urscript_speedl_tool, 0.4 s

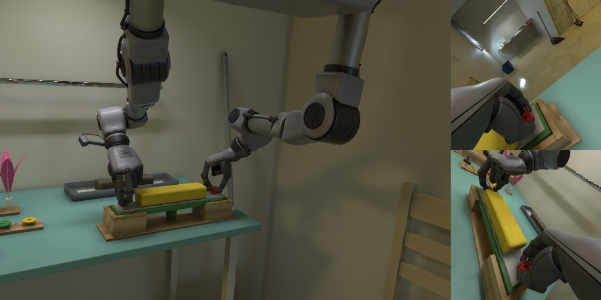R -8 340 1079, -5 100 8, -93 -7 36, 17, tips 15 31 124, 22 63 125, 5 63 125, -12 43 56, -28 40 51. L -249 339 930, 8 100 -3, -53 7 84, 16, tips 15 -31 123, 22 -61 125, 5 -63 125, -12 -43 55, -28 -40 51. Base. Camera 431, 1 20 98, 100 -7 0

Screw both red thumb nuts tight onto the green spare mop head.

speedl(in_tool([0.001, 0.002, -0.005, 0.00, 0.01, -0.02]), a=5) # right
rq_move(209) # right
set_thumb([-0.012, -0.090, 0.042]) # right
set_index([0.003, 0.048, 0.018]) # right
set_middle([0.000, 0.048, 0.022]) # right
set_ring([0.000, 0.000, 0.000]) # right
set_little([0.000, 0.000, 0.000]) # right
speedl(in_tool([0.000, 0.000, -0.004, 0.00, 0.00, -0.05]), a=5) # left
rq_move(212) # left
set_thumb([-0.004, 0.087, 0.042]) # left
set_index([0.002, -0.044, 0.016]) # left
set_middle([0.000, -0.053, 0.025]) # left
set_ring([0.000, 0.000, 0.000]) # left
set_little([0.000, 0.000, 0.000]) # left
set_base([0.000, 0.000, 0.000])
